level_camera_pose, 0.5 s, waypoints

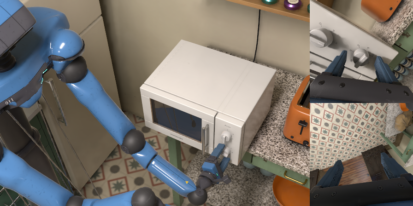R -15 1326 628, 48 87 -13, 57 -19 80, 94. L 167 1423 1024, 53 0 85, 28 95 -17, 70. Camera 2429, -6 73 68, 100 8 0
R496832407548587487557481580094 L542856506553500585528595483070

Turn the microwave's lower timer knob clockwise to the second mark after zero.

L531856488
